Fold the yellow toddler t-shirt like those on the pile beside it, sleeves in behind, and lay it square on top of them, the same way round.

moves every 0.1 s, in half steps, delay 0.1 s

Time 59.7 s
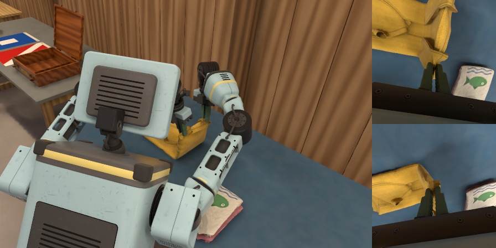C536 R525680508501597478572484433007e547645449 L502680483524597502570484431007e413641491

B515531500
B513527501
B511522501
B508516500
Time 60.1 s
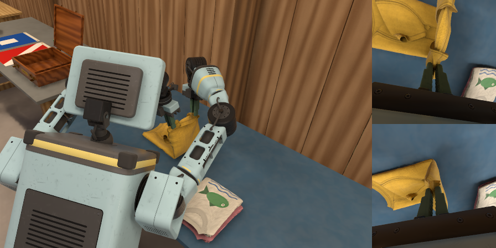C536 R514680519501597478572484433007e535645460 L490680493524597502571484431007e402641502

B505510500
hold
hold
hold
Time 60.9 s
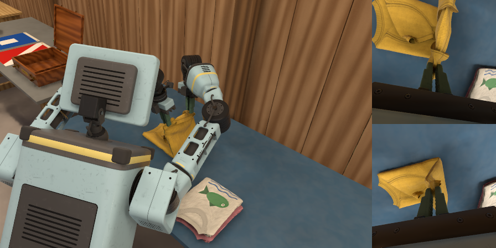C536 R510680523501597478572484433007e532645463 L487681497524597502571484431007e398641505

R497504503 L497504503
R492508508499500498500 L492508508499500498500
R487512513497500497500 L487512513497500497500
R484514515497500497500 L484516517497500497500
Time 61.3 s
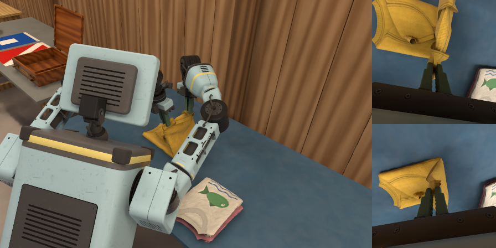C536 R509681524502597477572483433007e530646464 L486682498525597502570483431007e397641506

R484518517497500497500 L484518517497500495500
R483520519497498495500e469502517 L481520518497502495500
R481520520495498495500e460500519 L481520520497502495500
R479518520497500495500e462502520 L479520520497500497500
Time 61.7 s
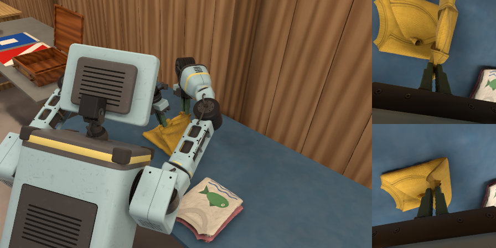C536 R505685528504597474572479434007e524647468 L482686502528596499569479431007e391645510

R481520520497500495500e461510524 L479520520495500497500
R483520521497500495500e459512523 L481520520495500495500
R483520519497500497500 L483518519497500495500
R484514517497500497500 L484514515
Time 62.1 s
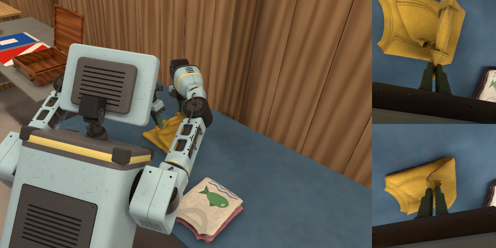C536 R501689532507596472571475434007e516649473 L477690506531595496569475432007e385649513

R489512512 L487512511499502498500
R492510508499498498500 L489510510497502497500
R495506505
hold
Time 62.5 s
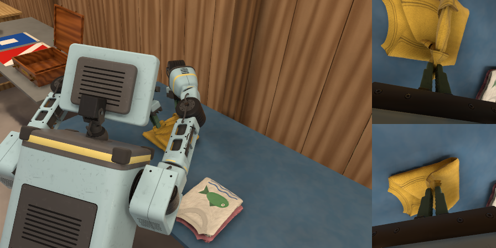C536 R499692535509595470571473435007e509651476 L475693509533594494568473432007e381652515

L500500500
hold
L500500500
R502500499 L502500499 B500501500
R507500496 L507500496 B501503500
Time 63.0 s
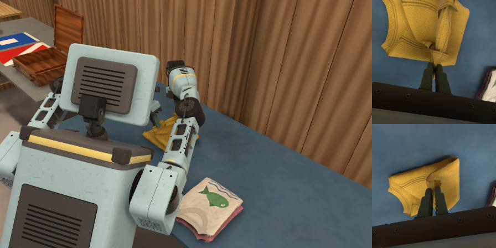C536 R499692535509595470571473435007e509652476 L475693509533594494568472432007e380653515

R510498492 L510500492 B503505500
R513500489 L511500488 B504508500
R515500487 L516500485 B504510500
R516500483 L518500484 B505511500
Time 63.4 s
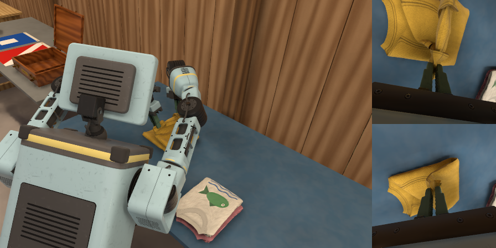C536 R499692535509595470571473435007e511651477 L475693509533594494568473432007e381653517

R519498480 L519498482 B506512500
R523500481 L521500480 B506513499
R521500480 L523500481e521488491 B506513499
R522500478 L524500479e521490491 B506513500
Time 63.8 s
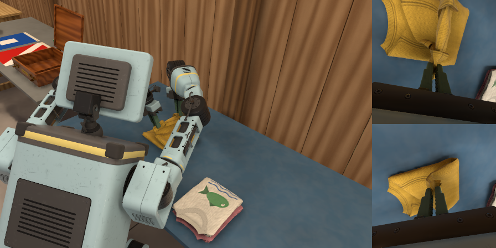C536 R499692534509595470571473435007e514650477 L475693508532594494568473431007e381652519

R521500480 L522500478 B506513500
R521500482 L521500482 B506513500
R518498484 L518498484 B506512500
R518500484 L516498485 B505510500
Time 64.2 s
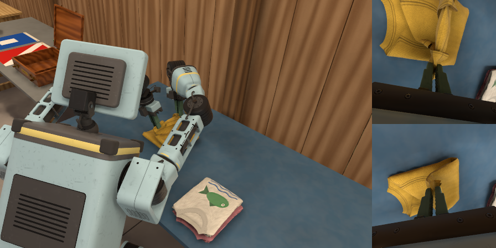C536 R499692534509595470571473435007e516649477 L475693508532594494567473431007e381651522

R515500487 L515500487 B504508500
R511500490 L511500490 B503507500
R506500493 L506500491 B502505500
R503500497 L503500497
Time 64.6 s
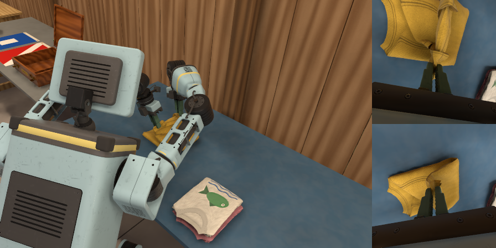C536 R499692534509595470571473435007e517649478 L475693509532594494568473432007e381650523

L502500499
R502500499
hold
hold
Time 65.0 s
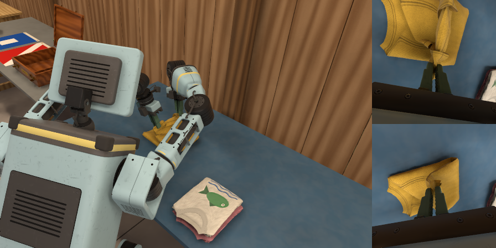C536 R499692534509595470571473435007e517649478 L475693508533594494567473431007e381650523

R497504503 L497504503
R494508509499500498500 L494506507499500498500
R489510512497500497500 L489510512497500497500
R487512513497500497500e474496514 L488512514497500495500
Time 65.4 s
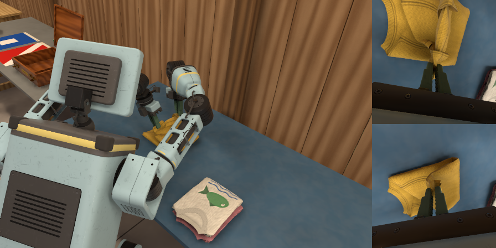C536 R499692535510595470571472435007e516649479 L475693509533594494567472432007e380651524

R488514514495500495500e468494515 L488514516497500495500
R488514516495500495500 L486516515497500495500
R486518517495500495500 L484518517495500495500
R483522519497500495500 L486520517495500495500
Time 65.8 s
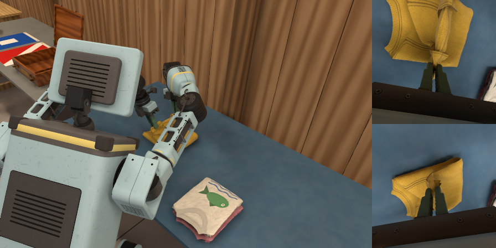C536 R496695538512593466570468436007e509649483 L472696512536593492566468432007e375654527

R484522517495498495500 L486522517495502495500
R486522517495498495500 L484522517495502495500
R486522517495500495500 L484522517495500495500
R484522515495500495500 L486522515495500495500
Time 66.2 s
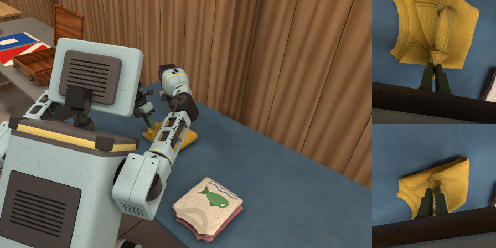C536 R492700542516592463569463438007e502653487 L468701516540591488564463433007e370660530

R486522515495498495500 L488522514495500495500
R488522514495498495500 L488522514495500497500
R489520512495500495500 L489520512497502497500
R491518510497500495500e463514510 L492518508497502495500
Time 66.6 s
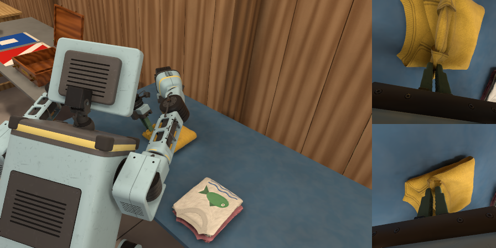C536 R489705545520589460568458440007e493659492 L466706519543589485563458435007e365665531

R494516509e465510508 L492514506497500495500
R494510507499500498500e471510508 L495512505
L497508503
R500506502
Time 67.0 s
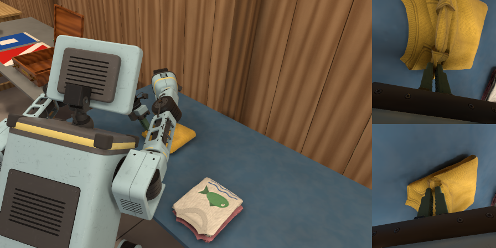C536 R487708547522588458567455440007e485661494 L464709521546587483561455435007e362668532

hold
hold
hold
L500500500498500500500
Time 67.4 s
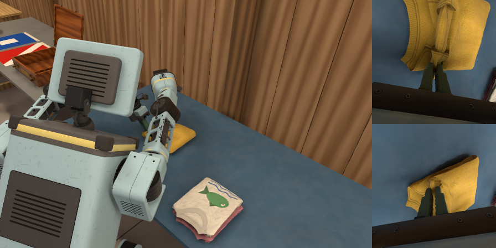C536 R487708547522588458567455441007e484662494 L464710521545587483562455435007e362669532

hold
hold
hold
R500502500500500500519 L500500502502500500519
R500500502 L500500502501500502500
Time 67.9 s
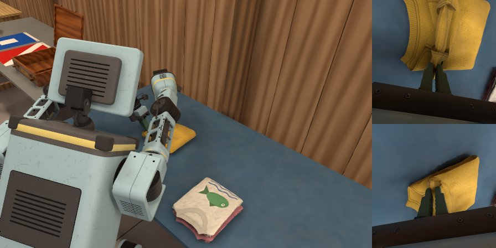C536 R487708547522588458567455441007e484662494 L464710521545587482562455435007e362669532

R497500503501500502500 L498500501501500502500
R495500503503500503500 L497500503501500502500
R495500503503500503500 L495500505503500503500
R495500505503500505500 L495500505505500505500
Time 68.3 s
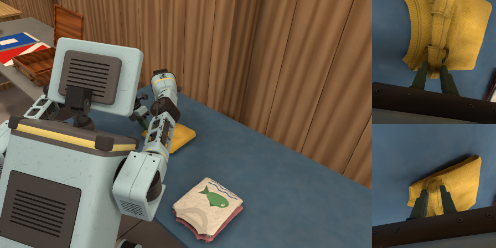C536 R487709548521589459567457440026e485662494 L463710522544588483562457435026e362668532

R492500506503500505500 L492502506505500505500e500484498
R490500508505500505500 L491502510505500505500
R487502511507500506500 L489500512507500506500
R487502513508502508500 L487502513506498508500
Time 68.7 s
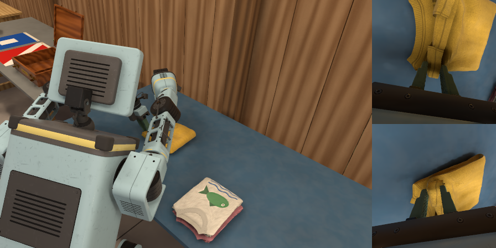C536 R485709549518591462569461439026e485662494 L462710523541590487564461433026e362666532

R484502515508502508500 L484502515508498510500
R486502515508502508500 L484502517508498510500
R484504515510500511500 L484502515508500508500
R484502515510500511500 L484502515510500509500
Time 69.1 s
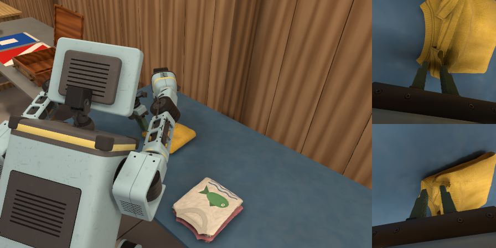C536 R482709552512594467570469436026e484662494 L459710526535593492567470432026e362663531

R484500515510502511500 L485502513510498511500
R485502513510502511500 L487500513510498511500
R489500512510502511500 L488498514510498511500
R489494510510502511500 L489494512510498511500
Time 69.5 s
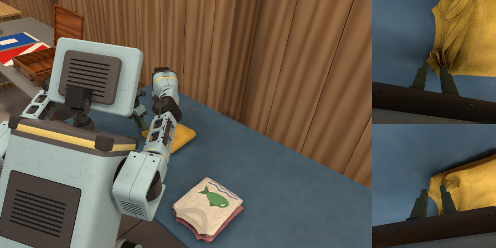C536 R479710556504597474572479434026e487661493 L455710530528596500569480431026e362660531

R487488509510500511500 L492490508510498511500
R490484508510500511500 L492486506508500510500
R495484505508502508500 L497486505508500508500
R498486501507502506500 L499484504506498508500
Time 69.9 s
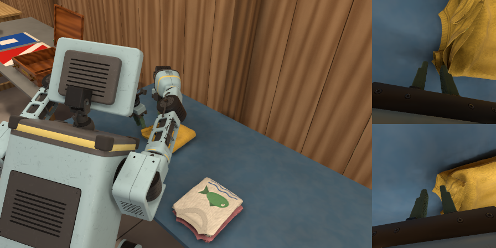C536 R476707558496598482573490432026e491658492 L453708532520598507571490430026e364657530

R500486498505500505500 L502484500505498505500
R505484495505500505500 L505486497505500505500
R506484493505500505500 L508486494505500505500
R509484490503500505500 L510486492e517478490
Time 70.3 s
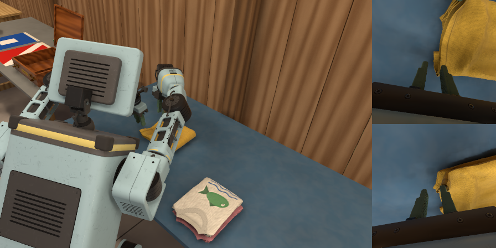C536 R476704557492599486573496431026e497655490 L454705532516598511572496430026e367653528

R509486490501500504500 L510486492503500503500e516484492
R508488492501500502500 L510486492e514490493
R505494495
hold
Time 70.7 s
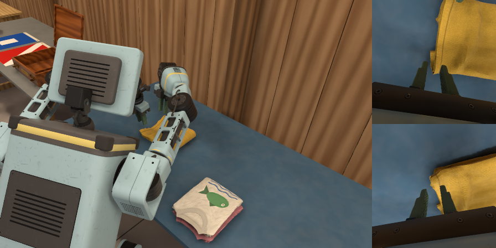C536 R478701555489599488573500431026e502653487 L456702530513598514572500431026e371650527

R500498500
hold
hold
hold
R505502497500502500529 L505502495500500500529
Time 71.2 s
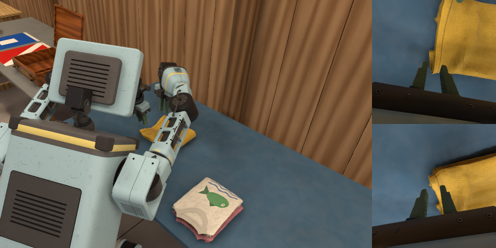C536 R478701555489599488573500431026e503653487 L456702530513598514572500431026e371650526

R510506492 L511504490
R515508487499500498500e514490491 L514506485499500498500
R518510486 L514508483497498497500
R513512487499500498500 L514512483497500497500
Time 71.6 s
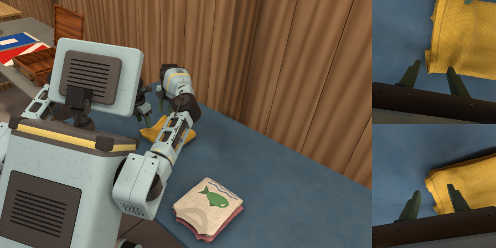C536 R481702553490599488572498431055e505652486 L458703528514598513572499431055e373650526

R515516487499500498500 L514518485
R510518492 L509520488
R507520496 L506520491
R505522495 L503522495
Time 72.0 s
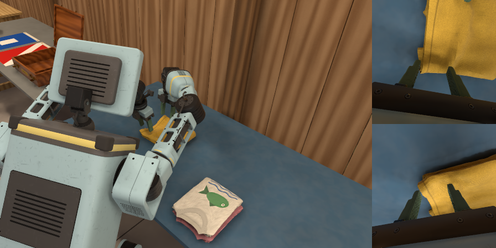C536 R484706551491599487572497431055e509652484 L461707524515598512572497431055e375652526

R505522497 L503522497
R502520499 L502520499
R500516500 L500516500
R500508500 L500508500
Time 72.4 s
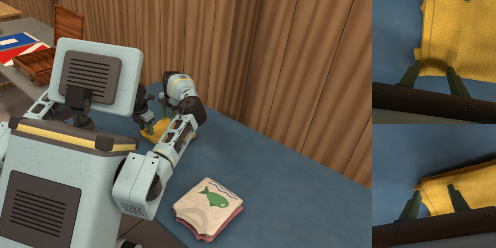C536 R484710550491599487572497431055e511654484 L461711524515598512572497431055e376654527

L500502500
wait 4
R500498500
hold
hold
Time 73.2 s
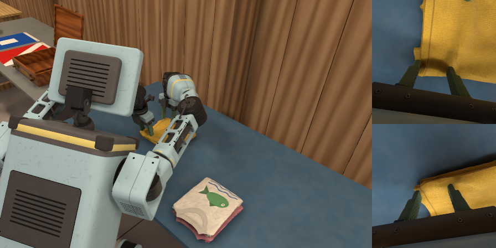C536 R484711550491599487572497431055e511655484 L461712524515598512572497431055e376655527

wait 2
R500502500 L500504500
R498506500 L500506500
R499510498 L502508500
R500510498 L502506500
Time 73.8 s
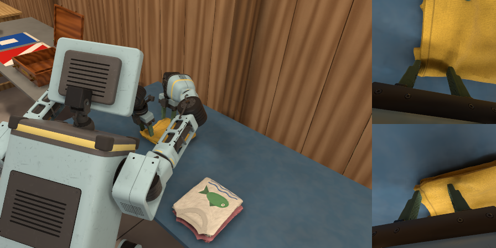C536 R484711550491599487572497431055e511655484 L461712524515598512572497431055e376655527

R500508500 L502506500
R498508500 L500508502
R499508498 L500508502
R500508498 L502506500
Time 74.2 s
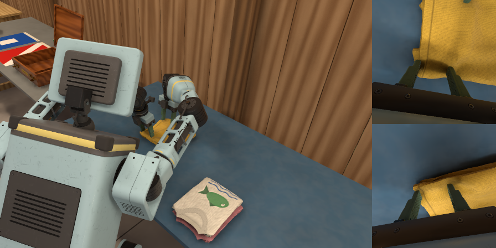C536 R484713550491599487572497431055e511656484 L461714524515598512572497431055e376656527

R500508498 L502504500
R498510500 L500506500
R498510500 L500506502
R500508500 L501506502
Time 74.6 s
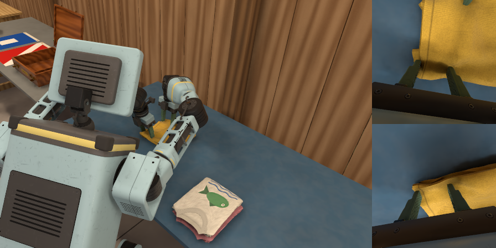C536 R484715550491599487572497431055e512656484 L462715524515598512572497431055e376657527

R500508498 L501506502
L502506500
L500506500
hold
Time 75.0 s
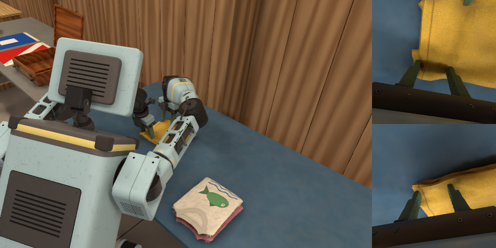C536 R484715550492599487572497431055e512656484 L462716524515598512572497431055e377658527

L500504502
R500508500
hold
L501504502500498500500
hold
L500504500500500500500
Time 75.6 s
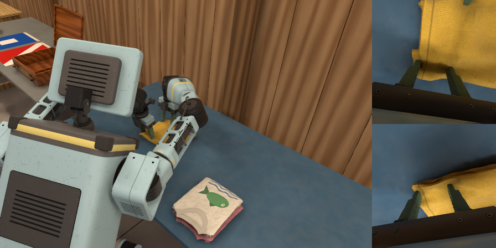C536 R484715550492599487572497431055e512656484 L462716524515598512572497431055e376658527

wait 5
L501506502
hold
L502508500
R498510500
hold
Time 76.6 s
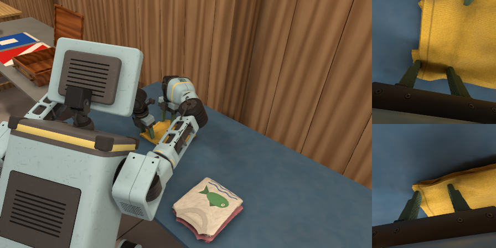C536 R484715550492599487572497431055e512656484 L462717524516598512572497431055e376658527

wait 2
R500508500498500501497 L500506502500500500497
L500508502
R498510500500500500497 L501508502500500502497
hold
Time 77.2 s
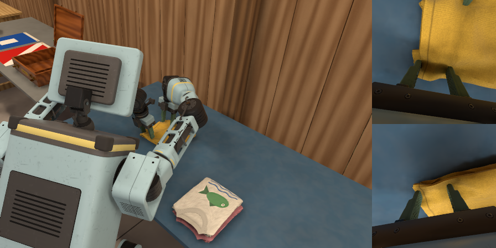C536 R484715550492599487572497431052e512657484 L462717524516598511572496431052e376658528

R500508500500500502497 L500508502500500500497
hold
R500510500500500500497 L500508502501500502497
L500510502501500502500
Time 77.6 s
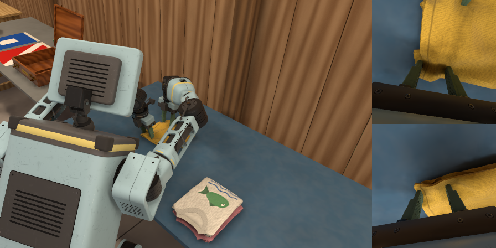C536 R484715550492599487572497431047e512657484 L462717524516598511572496431047e376658528

R500508500500500502497 L500508502500500502497
hold
R500510502500500500497 L500510502501500502497
hold
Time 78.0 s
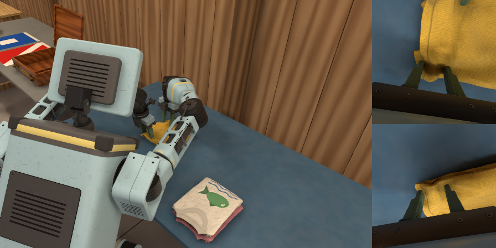C536 R484715549492599487572497431043e512657484 L462717524516598511572496431042e376659528

R500510502500500502497 L498510501500500500497
hold
R500508502500498500497 L499510504501500502497
hold
